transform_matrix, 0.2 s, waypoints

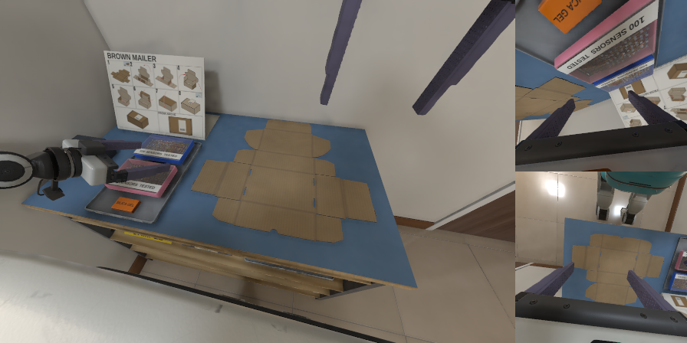R 428 -103 349, 0 0 -100, 0 100 0, 128. L 440 411 109, 77 -27 -58, 40 91 11, 128. Base. Head 12 50. Camera 145 16 478, 63 13 -77, 21 -98 0
right matrix: -1.000 0.000 0.000 0.428 0.000 1.000 0.001 -0.103 0.000 0.001 -1.000 0.349; gripper: 0.128
left matrix: -0.493 0.404 0.770 0.440 0.320 0.908 -0.271 0.411 -0.809 0.113 -0.577 0.109; gripper: 0.128
base: 0.000 0.000 0.000
head: 0.210 0.874

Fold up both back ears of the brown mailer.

right matrix: -1.000 0.000 0.000 0.428 0.000 1.000 0.000 -0.104 0.000 0.000 -1.000 0.349
left matrix: -0.763 0.282 0.582 0.482 0.076 0.933 -0.353 0.358 -0.642 -0.225 -0.733 0.079
